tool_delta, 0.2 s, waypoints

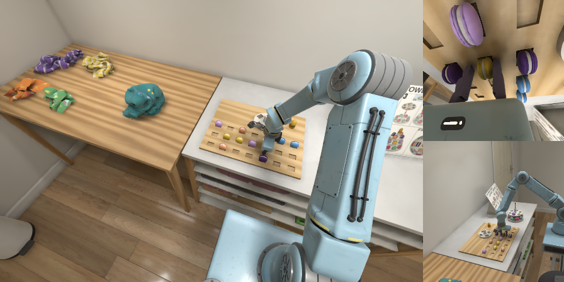R 252 684 459, 0 100 -1, 34 1 94, 36. Base. Camera 712, 0 82 57, 100 0 0

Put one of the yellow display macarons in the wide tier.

R500500500500500499482 B500499500
